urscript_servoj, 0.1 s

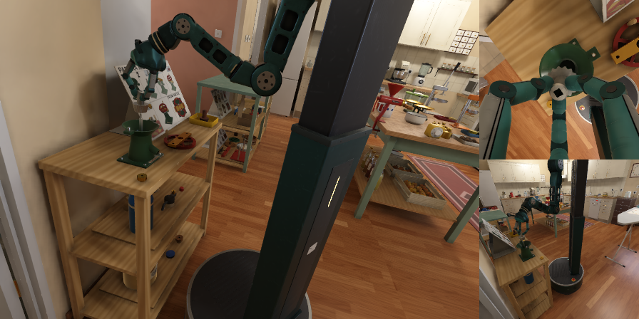R joints -45 2 117 6 -65 163, 382 296 226, 25 13 -96, -49 -84 -24, 16, tips 0 -16 151, 15 8 151, -14 8 151. Torso joints 829. Base. Camera -400 632 438, 62 -66 -43, -67 -73 15
servoj([-0.7779, 0.0415, 2.0409, 0.1107, -1.1395, 2.8412])
rq_move(227)
set_thumb([0.000, -0.016, 0.151])
set_index([0.015, 0.008, 0.151])
set_middle([-0.014, 0.008, 0.151])
set_torso([0.829])
set_base([0.000, 0.000, 0.0000])

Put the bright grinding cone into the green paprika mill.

servoj([-0.7771, 0.0384, 2.0396, 0.1116, -1.1345, 2.8394])
rq_move(252)
set_thumb([0.000, 0.001, 0.142])
set_index([-0.008, -0.005, 0.136])
set_middle([0.009, -0.006, 0.135])
set_base([0.000, 0.000, 0.0003])
